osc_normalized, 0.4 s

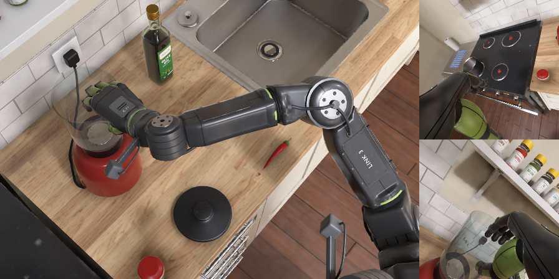R 627 -477 349, 30 -33 -89, 62 -64 45, 45, tips 15 17 125, 21 77 126, 4 77 125, -13 77 121, -28 80 109. L 358 -51 446, 0 0 -100, -100 0 0, 96, tips 15 12 123, 21 -106 124, 4 -106 125, -13 -107 122, -28 -104 102. Camera 458 67 1287, -4 -45 -89, -100 7 1

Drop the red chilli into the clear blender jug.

[-0.153, 0.165, 0.245, 0.000, 0.000, 0.000, 0.02, 0.000, 0.000, 0.000, 0.000, 0.000, 0.000, 0.000, 0.000, 0.000, 0.000, 0.000, 0.000, 0.000, 0.000, 0.000, 0.000, 0.000, 0.000, 0.000, 0.000, 0.000, -1.00, 0.000, 0.000, 0.000, 0.000, 0.000, 0.000, 0.000, 0.000, 0.000, 0.000, 0.000, 0.000, 0.000, 0.000, 0.000]
